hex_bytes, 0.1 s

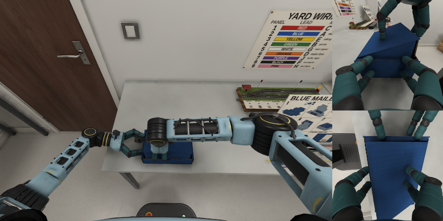R -24 607 250, 1 99 17, 2 -17 99, 73, tips 19 -44 131, 19 45 131, -19 45 131, -19 -44 131. L -120 642 282, 96 29 -2, -2 0 -100, 60, tips 19 38 131, 19 -38 131, -19 -38 131, -19 38 131. Base. Head 1 53. Camera 1503, 0 80 60, 100 0 0

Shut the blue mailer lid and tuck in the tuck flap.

80B7948268CE8058046428008008008008008008008008008008008007FE7FA80280080080075C800800800800800800800800800800800800800800800800800
